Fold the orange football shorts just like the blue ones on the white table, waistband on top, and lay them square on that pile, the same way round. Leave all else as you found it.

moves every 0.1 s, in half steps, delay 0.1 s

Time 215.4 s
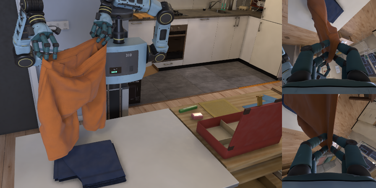C528 R413588480536579451571442460000t519491630i519506629m481507630r481492630e363608536 L452589537487582445584480451000t519508628i519496627m481495629r481506629e531562589

hold
hold
hold
B498498504
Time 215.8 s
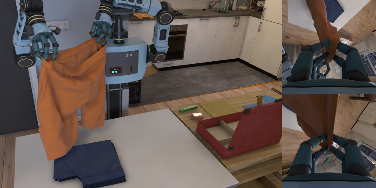C528 R413588480536579451571442460000t519491630i519506629m481507630r481492630e363608536 L452588537487582444585480451000t519508628i519496627m481495629r481506629e530562589

B495493513
B490487524
B486481533
B483476542
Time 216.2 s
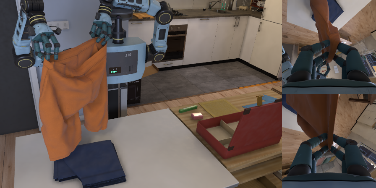C528 R415588478538579452573443463000t519491630i519506629m481507630r481492630e362608533 L452589538489582444587480454000t519508628i519496627m481495629r481506629e528562592

B480471550
B477467558
B474463565
B472460570
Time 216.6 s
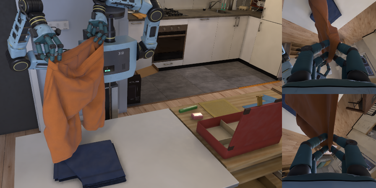C528 R420588476545579458577442474000t519491630i519506629m481506630r481492630e360608522 L447589540497582443592480467000t519508628i519496628m481495629r481506629e515562605

B471457574
R500498502500500500500 B471455578
L501498504 B470454580
B469454580
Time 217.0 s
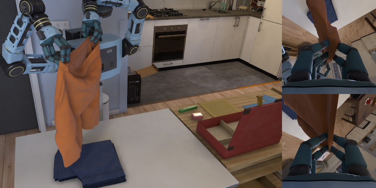C528 R429588473553579469581442492000t519491630i519506629m481506630r481492630e361608505 L442588542510582444597480488000t519508628i519496628m481495629r481506629e494562620

R503498503 B469455579
B470456578
B472457574
B473460570
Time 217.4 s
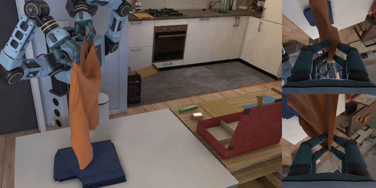C528 R440588472559579483581442512000t520491630i519506629m481506629r481492630e366608487 L436589542523582448597480512000t519508628i519496628m481495629r481506629e468562631

B475464564
B477468557
B480472549
B483477541
